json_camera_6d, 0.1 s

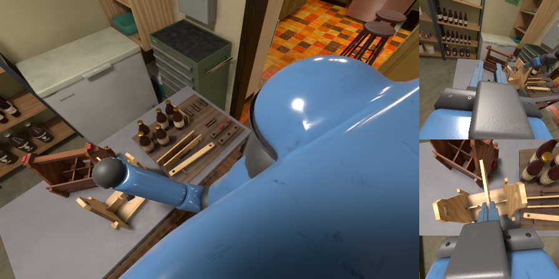R -350 123 637, -43 18 88, 59 -68 43, 5. L -452 396 262, -53 -64 56, 84 -48 25, 26. Base. Camera 878, 0 -54 -84
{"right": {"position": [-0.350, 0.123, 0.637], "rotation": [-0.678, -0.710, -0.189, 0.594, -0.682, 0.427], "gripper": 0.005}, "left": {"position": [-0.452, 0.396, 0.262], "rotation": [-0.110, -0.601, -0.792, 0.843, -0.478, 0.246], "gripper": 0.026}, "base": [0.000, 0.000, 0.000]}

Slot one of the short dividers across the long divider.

{"right": {"position": [-0.362, 0.169, 0.659], "rotation": [-0.691, -0.700, -0.178, 0.580, -0.685, 0.441], "gripper": 0.000}, "left": {"position": [-0.452, 0.396, 0.262], "rotation": [-0.109, -0.601, -0.792, 0.843, -0.478, 0.246], "gripper": 0.026}, "base": [0.000, 0.000, 0.000]}
